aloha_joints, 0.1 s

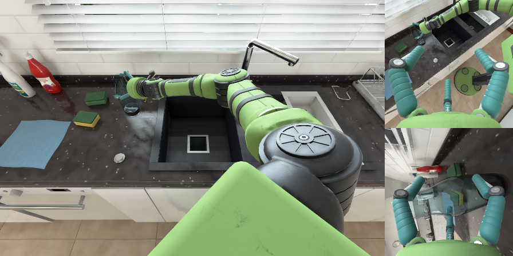R joints 64 42 -85 65 8 -14 -55, 744 -275 1042, 90 16 -41, -20 -69 -70, 97. L joints 69 46 -24 116 -66 85 17, 401 84 1383, 9 -84 -54, -85 -35 40, 102. Torso joints 885. Camera 103 -53 1547, 43 -43 -79, -71 -71 0
[1.196, 0.797, -0.424, 2.033, -1.156, 1.485, 0.303, 1.00, 1.111, 0.730, -1.488, 1.129, 0.140, -0.239, -0.962, 0.95, 0.885]

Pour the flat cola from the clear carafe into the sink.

[1.195, 0.798, -0.422, 2.036, -1.155, 1.484, 0.304, 1.00, 1.120, 0.743, -1.494, 1.153, 0.147, -0.250, -0.962, 0.65, 0.886]
